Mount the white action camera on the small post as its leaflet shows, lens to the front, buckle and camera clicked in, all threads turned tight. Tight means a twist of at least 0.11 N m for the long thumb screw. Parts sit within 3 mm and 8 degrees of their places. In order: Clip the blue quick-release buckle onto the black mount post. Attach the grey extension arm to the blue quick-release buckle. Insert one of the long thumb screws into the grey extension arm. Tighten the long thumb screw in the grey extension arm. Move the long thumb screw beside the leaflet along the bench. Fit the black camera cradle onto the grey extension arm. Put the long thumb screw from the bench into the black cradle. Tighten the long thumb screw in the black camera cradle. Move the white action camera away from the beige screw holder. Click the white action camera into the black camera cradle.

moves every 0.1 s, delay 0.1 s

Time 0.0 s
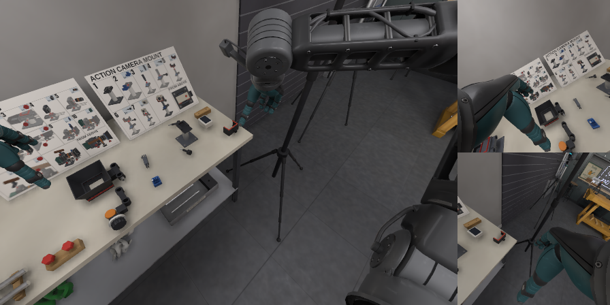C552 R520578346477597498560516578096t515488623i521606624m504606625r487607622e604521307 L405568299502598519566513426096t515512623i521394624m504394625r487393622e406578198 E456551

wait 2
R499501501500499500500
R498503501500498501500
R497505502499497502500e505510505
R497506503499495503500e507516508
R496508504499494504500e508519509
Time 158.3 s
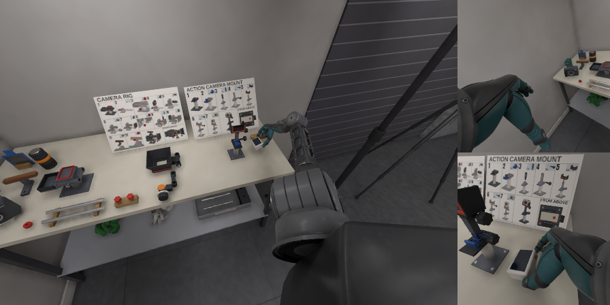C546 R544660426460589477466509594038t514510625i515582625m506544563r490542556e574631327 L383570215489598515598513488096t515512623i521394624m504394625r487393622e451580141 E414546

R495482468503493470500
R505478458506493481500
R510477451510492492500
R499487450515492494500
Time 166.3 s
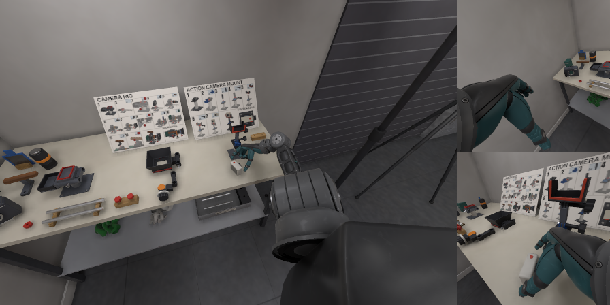C546 R512662388449577462441500580059t515496624i515598626m506543574r490540566e572642303 L383570215489598515598513488096t515512623i521394624m504394625r487393622e451580141 E414546

R498505498
R499502499
hold
hold
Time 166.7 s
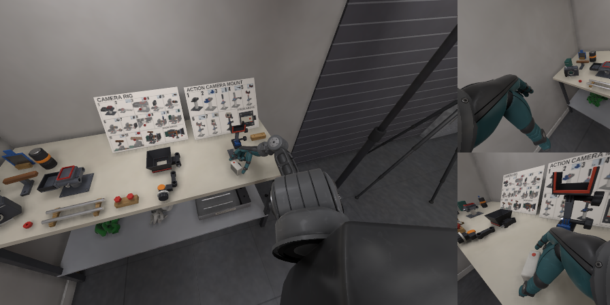C546 R511665388449577462441500581059t515496624i515598626m506543574r490540566e571642301 L383570215489598515598513488096t515512623i521394624m504394625r487393622e451580141 E414546

hold
Rt500506500i500496500
hold
Ri500496500
Rt500505500i500496500
Rt500505500i500496500
Rt500505500i500496500
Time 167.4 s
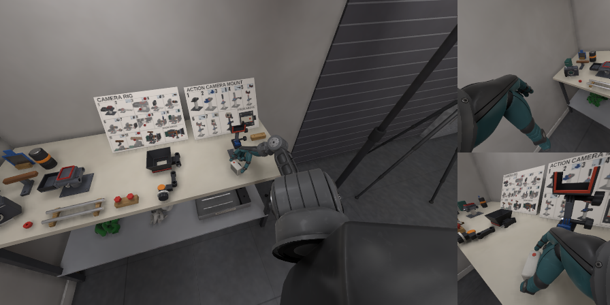C546 R511665388449577462441500581050t515503624i515593626m506543574r490540566e571643301 L383570215489598515598513488096t515512623i521394624m504394625r487393622e451580141 E414546

Rt500505500i500496500
Rt500505500i500496500
Rt500504500i500496500
Rt500504500i500501500
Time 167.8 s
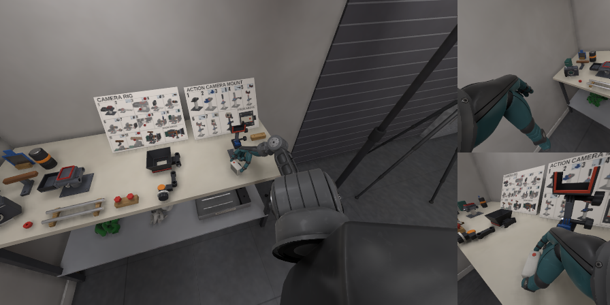C546 R511665388449577462441500581043t515508624i515588626m506543574r490540566e571642301 L383570215489598515598513488096t515512623i521394624m504394625r487393622e451580141 E414546

Rt500505500i500494500
Rt501521497i502479498m500500497r500501498
Rt502534492i503463493r500500497
Rt503539490i504460491m500500497
Rt503540489i504458490m500500497r500500497
Ri505458489m500500497r500500497
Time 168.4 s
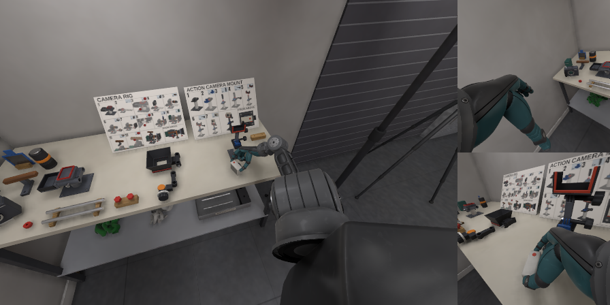C546 R511665387449577462441500581036t515513624i515585625m506543571r490540563e571643301 L383570215489598515598513488096t515512623i521394624m504394625r487393622e451580141 E414546

Rm500500497
Rm500500497r500500497
hold
R500498500m500500497r500501497
